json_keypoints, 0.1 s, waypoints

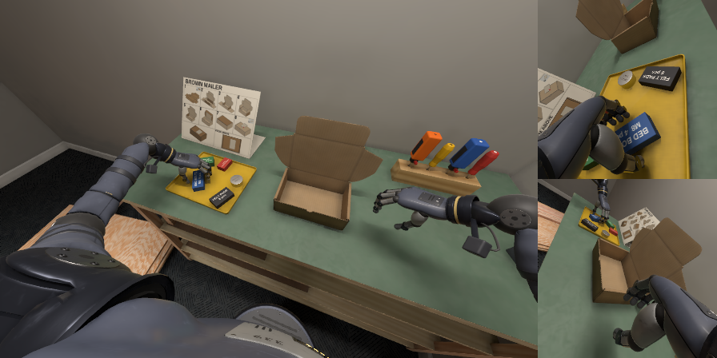R 474 -209 1024, 8 15 -98, 49 85 18, 49, tips 15 14 124, 21 79 125, 4 79 126, -12 79 121, -27 82 109. L 495 470 910, 2 -4 -100, -55 83 -4, 68, tips 15 -5 124, 21 -88 125, 4 -89 125, -13 -89 121, -28 -91 109. Base. Head 19 49. Camera 124 26 1475, 62 22 -75, 33 -94 0
{"right": {"points": [464.3, -227.4, 1142.0, 457.1, -238.4, 1017.8, 491.5, -179.3, 1030.0], "thumb": [14.6, 14.4, 124.0], "index": [21.4, 78.9, 125.4], "middle": [3.6, 78.7, 125.6], "ring": [-12.5, 79.5, 121.4], "little": [-27.4, 81.6, 109.3]}, "left": {"points": [493.1, 474.8, 1029.7, 470.7, 507.2, 908.0, 519.7, 433.8, 911.5], "thumb": [15.0, -5.0, 124.3], "index": [20.9, -88.3, 125.4], "middle": [4.1, -88.5, 125.1], "ring": [-12.7, -89.1, 121.3], "little": [-27.9, -91.1, 108.6]}, "base": [0.0, 0.0, 0.000], "head": [0.335, 0.849]}

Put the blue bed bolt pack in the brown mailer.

{"right": {"points": [464.3, -228.0, 1141.2, 457.1, -238.9, 1017.0, 491.3, -180.0, 1029.1], "thumb": [14.7, 14.5, 124.0], "middle": [3.7, 78.6, 125.6], "ring": [-12.5, 79.7, 121.4], "little": [-27.8, 81.8, 109.3]}, "left": {"points": [492.2, 474.2, 1022.5, 470.0, 506.8, 900.9, 518.8, 433.7, 904.3], "thumb": [15.2, -5.3, 124.3], "index": [20.8, -88.2, 125.3], "middle": [4.1, -89.3, 125.1], "ring": [-12.6, -89.4, 121.3], "little": [-27.9, -90.1, 108.8]}, "base": [-0.2, 0.0, 0.000], "head": [0.334, 0.849]}
